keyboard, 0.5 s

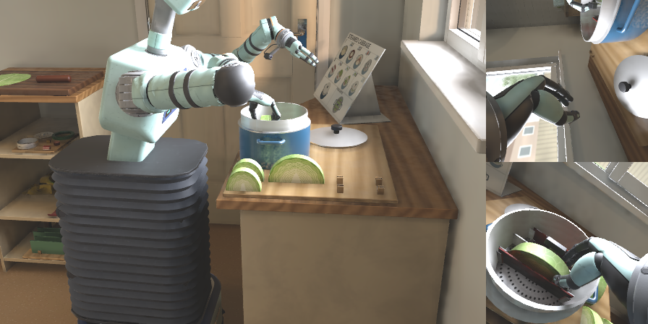R 48 455 1439, 5 97 26, 99 -1 -16, 31, tips 13 18 105, 18 61 105, 3 62 106. L 218 345 1711, 76 64 -11, -7 25 96, 20, tips 13 -23 104, 17 -56 106, 3 -56 106. Base. Camera 589, -1 37 93, 100 3 0

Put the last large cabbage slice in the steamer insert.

R> d1 r43 s3
